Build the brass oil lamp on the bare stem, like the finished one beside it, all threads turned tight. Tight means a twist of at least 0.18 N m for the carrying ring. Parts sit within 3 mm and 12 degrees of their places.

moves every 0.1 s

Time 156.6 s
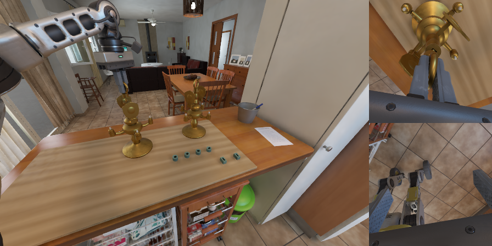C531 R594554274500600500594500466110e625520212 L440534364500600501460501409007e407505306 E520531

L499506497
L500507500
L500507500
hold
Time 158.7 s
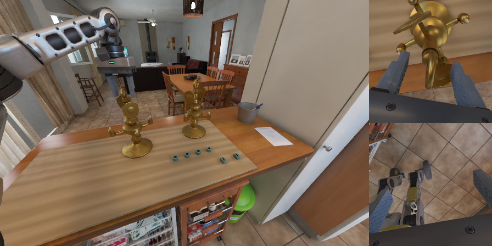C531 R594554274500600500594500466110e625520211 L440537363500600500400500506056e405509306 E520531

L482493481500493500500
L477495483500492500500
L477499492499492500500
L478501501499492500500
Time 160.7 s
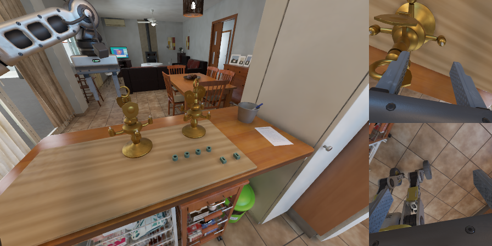C531 R594554274500600500594500466110e625520212 L430535354500600501416500446056e395510298 E520531

L485501511500491500500
L492501517499492500500
L500500519500492500500
L510500517500492500500
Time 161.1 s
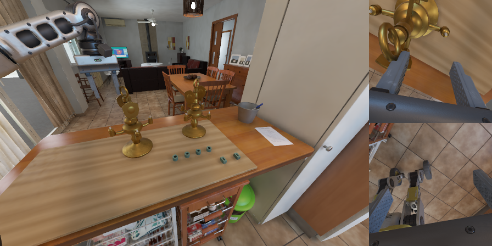C531 R594554274500600500594500466110e625520212 L428535361500600500423500436056e398509300 E520531

L517500513500492500500
L522500506501492500500
L524500498501492500500
L522500490500492500500
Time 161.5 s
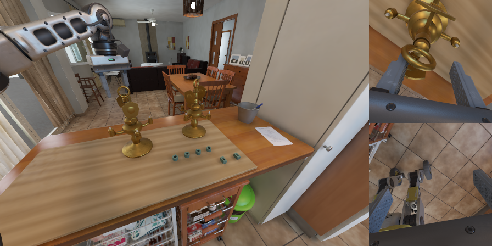C531 R594554274500600500594500466110e625520212 L437536362500600500432500426056e403507304 E520531

L517500483500492500500e496496495
L509500478500492500500
L500500477500492500500
L492500480500492500500
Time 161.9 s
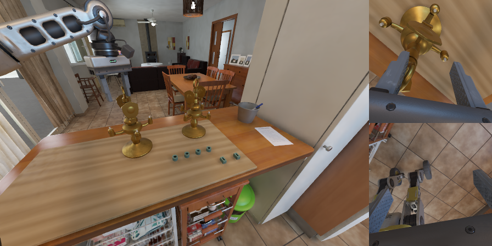C531 R594554274500600500594500466110e625520211 L440536353500600501442500419056e399507301 E520531

L485500485499492500500
L482500493499492500500
L481500501500492500500
L484500510500491500500
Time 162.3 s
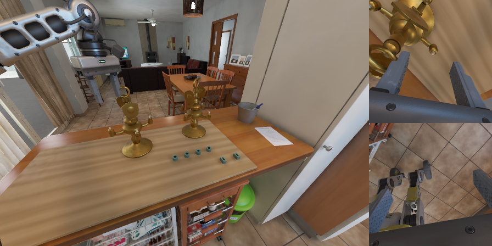C531 R594554274500600500594500466110e625520212 L432536351500600500452500412056e395509297 E520531

L489500514500492500500
L495500510500495500500
hold
L500500501
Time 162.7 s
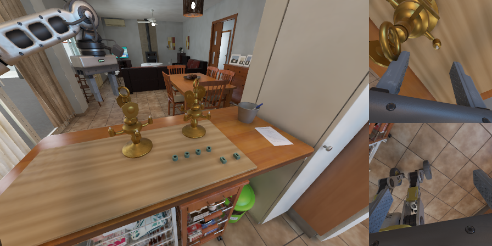C531 R594554274500600500594500466110e625520212 L430536355500600500458500409056e396509298 E520531

hold
L501500502
L504500509500497500500
L509500516500493500500
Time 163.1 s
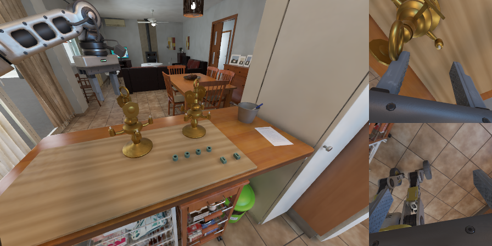C531 R594554274500600500594500466110e625520212 L431536357500600500462500408056e397509299 E520531

L516500516500492500500
L522500511500492500500
L523501503501492500500
L523501495501492500500
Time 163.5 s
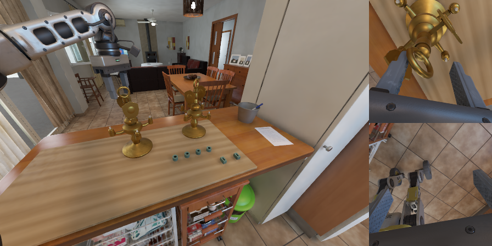C531 R594554274500600500594500466110e625520212 L440536360500600500474500404056e403506303 E520531

L519500486500492500500e499495497
L513500481500492500500
L504499478500492499500
L496500479499492499500
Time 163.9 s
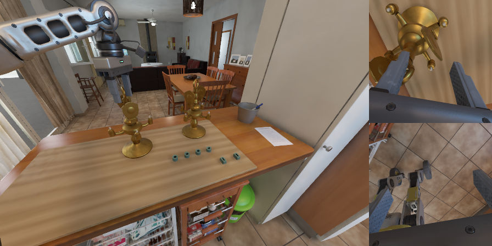C531 R594554274500600500594500466110e625520211 L444536352500600500486500401056e401506301 E520531

L489500484499492500500
L484500491500492500500
L481500499500491500500
L482500507500491500500
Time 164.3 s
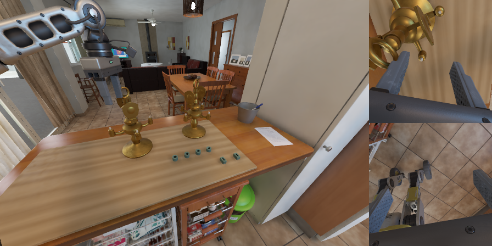C531 R594554274500600500594500466110e625520212 L437536350500600500499500400056e396508298 E520531

L488500515500492500500
L495501520500492500500
L504501521500492501500
L512501520500492501500
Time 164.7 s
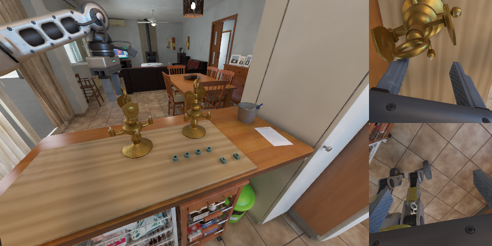C531 R594554274500600500594500466110e625520212 L437536358500600500511500401056e399507301 E520531

L519501515500492500500
L523500508501492500500
L524500498501492500500e510492503
L519500493500492500500
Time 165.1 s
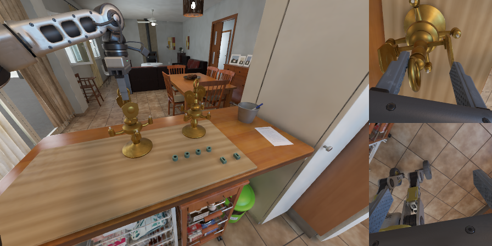C531 R594554274500600500594500466110e625520211 L445536360499600500522500402056e405504304 E520531

L498503504
L479506516500499499500
L480506514
L492502505
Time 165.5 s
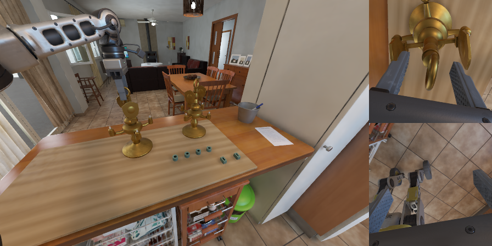C531 R594554274500600500594500466110e625520211 L441538364500600500526500403056e406505304 E520531

hold
hold
hold
hold
L500500500500500500460
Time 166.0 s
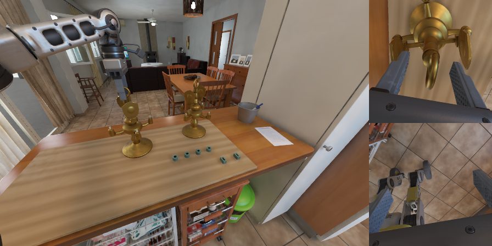C531 R594554274500600500594500466110e625520212 L440538364500600500526500403056e405505305 E520531

L500500500500500500460
L500501500500500500460
L500501500500500500474
hold
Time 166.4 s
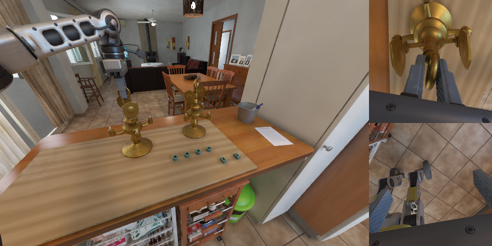C531 R594554274500600500594500466110e625520212 L440538364500600500526500403016e405505305 E520531

hold
hold
hold
L500500501500510500500
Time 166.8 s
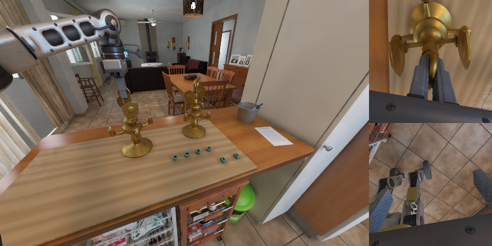C531 R594554274500600500594500466110e625520212 L440538364500600500526500403007e405505305 E520531

L500500501500529500500
L500500501500542500500
L500500501500546500500
L500500501500541500500e501499501
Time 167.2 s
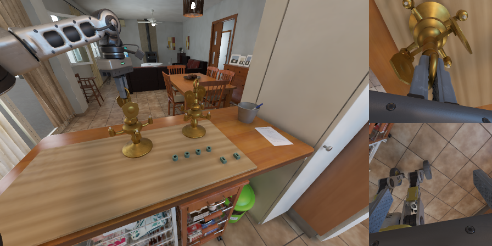C531 R594554274500600500594500466110e625520212 L440538364500600500472500404007e405506305 E520531

L500500501500532500500
L500500501500526500500
L500500501500524500500
L500500501500523500500
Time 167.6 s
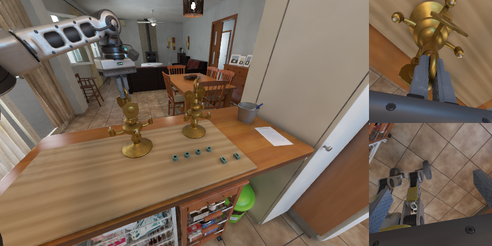C531 R594554274500600500594500466110e625520212 L440538364500600500439500421007e405506305 E520531

L500500501500523500500
L500500501500519500500
hold
L500500501500503500500
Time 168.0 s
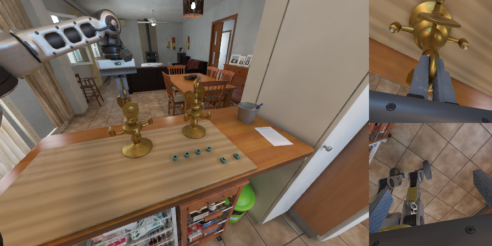C531 R594554274500600500594500466110e625520212 L440538364500600500419500441007e405507306 E520531

hold
hold
hold
L500500501500508500500
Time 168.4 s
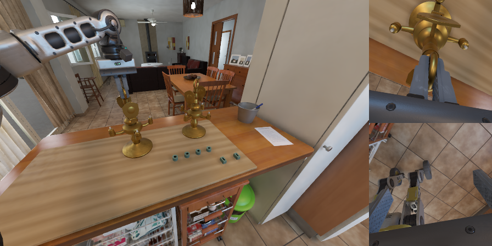C531 R594554274500600500594500466110e625520212 L440538364500600500419500442007e405507306 E520531

L500500501500513500500
L500500501500510500500
hold
hold
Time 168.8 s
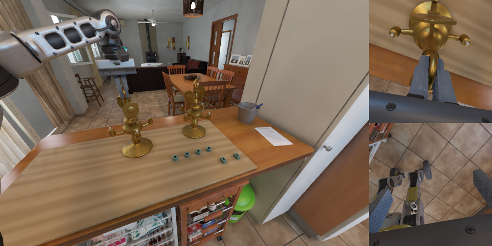C531 R594554274500600500594500466110e625520212 L440538364500600500412500452007e405507306 E520531

hold
L500500501500502500533
hold
L500500501500501500500
hold
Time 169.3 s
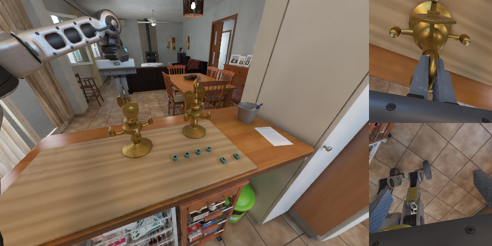C531 R594554274500600500594500466110e625520212 L440538364500600500412500452015e405507306 E520531

hold
L500500501
L500498500
L500488500
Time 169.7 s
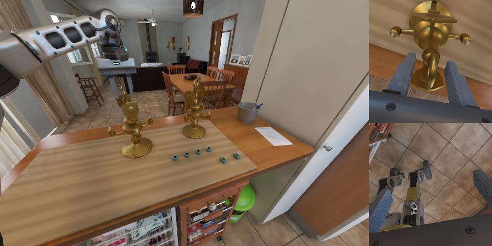C531 R594554274500600500594500466110e625520212 L440537364500600500412500453040e405507306 E520531

L501477498e507487499
L507472491e507481495
L514473483e505478490
L521482473e499482488
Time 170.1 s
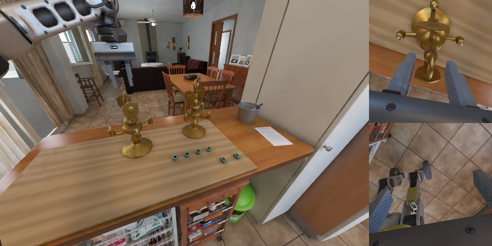C531 R594554274500600500594500466110e625520212 L443527360500600500412500453040e408500304 E520531

L527492465e494490489
L529497462e493495491
L528498463
L524498469
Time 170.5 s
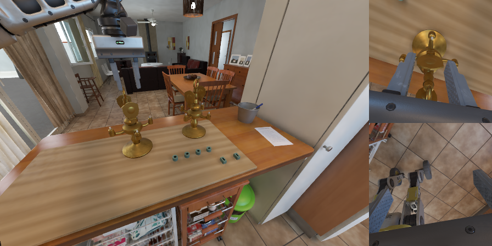C531 R594554274500600500594500466110e625520212 L457525343500600500412500453040e406496300 E520531

L518499477
L509499488
hold
L500500500
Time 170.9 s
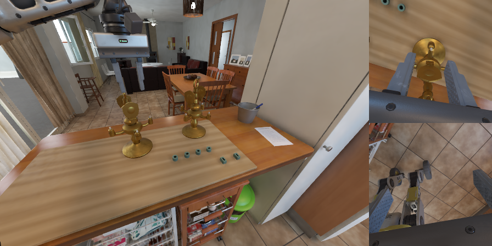C531 R594554274500600500594500466110e625520212 L460524338500600500412500453040e406496299 E520531

hold
hold
hold
hold
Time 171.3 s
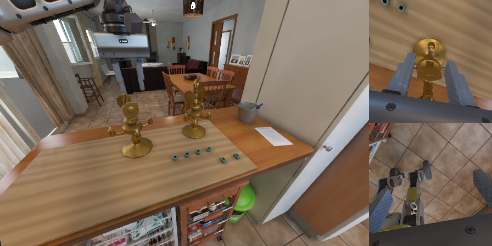C531 R594554274500600500594500466110e625520212 L460524339500600500412500453040e406496299 E520531

hold
hold
hold
hold
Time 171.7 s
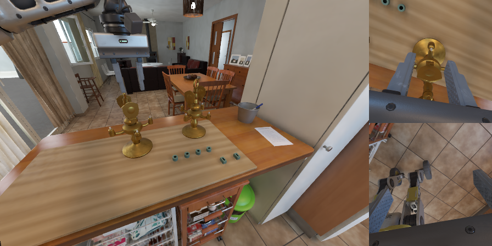C531 R594554274500600500594500466110e625520212 L460524339500600500412500453040e406496299 E520531

done
